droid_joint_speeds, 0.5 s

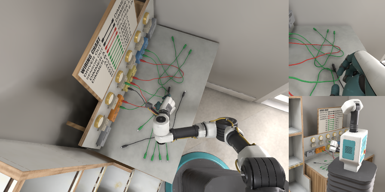R joints -5 32 105 -16 -111 144, 314 -534 896, 33 -41 -85, -74 -67 3, 10, tips 17 29 106, 17 65 108, 6 43 74, -10 40 66, -21 39 60. Torso joints 384. Base. Camera 339 -236 1985, 5 -29 -96, -100 1 -6

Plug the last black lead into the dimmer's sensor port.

[-0.09, 0.26, -0.41, 0.70, 0.04, 0.50, 0.90, 0.000, 0.000, 0.000, 0.000, 0.000, 0.000, 0.000, 0.000, 0.000, 0.000, 0.000, 0.000, 0.000, 0.000, 0.000, 0.000, 0.000, 0.000, 0.000]
